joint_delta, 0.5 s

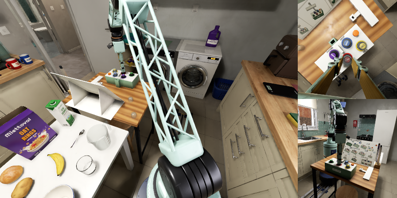R joints 22 47 72 0 62 -87, 896 -348 135, -1 0 -100, 91 -42 -2, 38. Torso joints 85. Base. Camera 39 152 659, 52 -51 -69, -70 -71 0

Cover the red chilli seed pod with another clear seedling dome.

R501497511503483498496 B500500500
